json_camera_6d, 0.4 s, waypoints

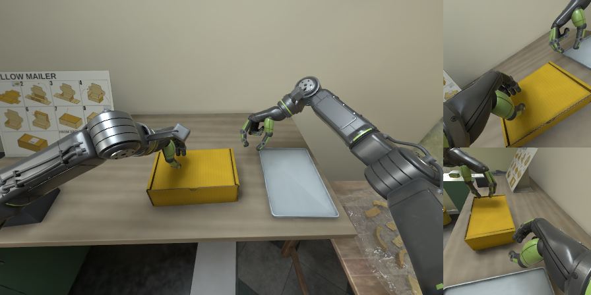R 100 -8 600, -26 94 21, -88 -32 35, 27, tips 15 27 124, 24 68 125, 6 68 125, -10 40 65, -22 39 59. L -116 31 516, 19 66 72, -5 74 -67, 28, tips 15 -27 123, 21 -70 125, 4 -71 125, -12 -72 121, -27 -74 109. Base. Head -3 41. Camera 1355, 0 -75 -66
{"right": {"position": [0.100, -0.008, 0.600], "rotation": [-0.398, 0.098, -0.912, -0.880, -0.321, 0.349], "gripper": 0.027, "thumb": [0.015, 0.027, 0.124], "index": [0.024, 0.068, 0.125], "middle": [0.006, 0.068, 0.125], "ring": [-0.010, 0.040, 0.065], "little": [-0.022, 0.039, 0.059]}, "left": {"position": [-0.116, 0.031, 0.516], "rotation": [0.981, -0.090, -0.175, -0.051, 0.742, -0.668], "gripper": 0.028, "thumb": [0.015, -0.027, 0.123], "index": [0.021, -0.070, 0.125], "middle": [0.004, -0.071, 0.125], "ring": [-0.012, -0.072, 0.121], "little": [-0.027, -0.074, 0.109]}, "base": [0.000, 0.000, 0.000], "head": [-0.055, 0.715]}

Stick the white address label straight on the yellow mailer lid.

{"right": {"position": [0.080, -0.002, 0.560], "rotation": [-0.220, 0.441, -0.870, -0.974, -0.139, 0.177], "gripper": 0.030, "thumb": [0.015, 0.025, 0.125], "index": [0.024, 0.070, 0.126], "middle": [0.006, 0.069, 0.126], "ring": [-0.010, 0.040, 0.066], "little": [-0.022, 0.039, 0.060]}, "left": {"position": [-0.243, 0.019, 0.519], "rotation": [0.957, 0.166, -0.236, -0.258, 0.859, -0.443], "gripper": 0.033, "thumb": [0.015, -0.023, 0.124], "index": [0.022, -0.071, 0.125], "middle": [0.004, -0.071, 0.125], "ring": [-0.012, -0.072, 0.121], "little": [-0.028, -0.074, 0.109]}, "base": [0.000, 0.000, 0.000], "head": [-0.053, 0.712]}
